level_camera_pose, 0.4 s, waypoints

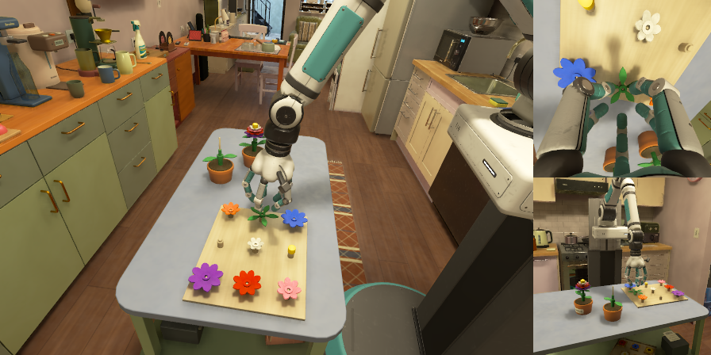R 27 465 574, -11 99 1, -73 -9 68, 46, tips 0 -31 147, 29 -9 147, 18 25 147, -18 25 147, -30 -10 146. Base. Camera 546, 4 57 82, 100 -6 0
R507616393489599501427491568046t500500500i500500500m500500500r500500500l500500500 B500500500

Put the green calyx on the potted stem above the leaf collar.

R505630393500600500426500568046r501501500
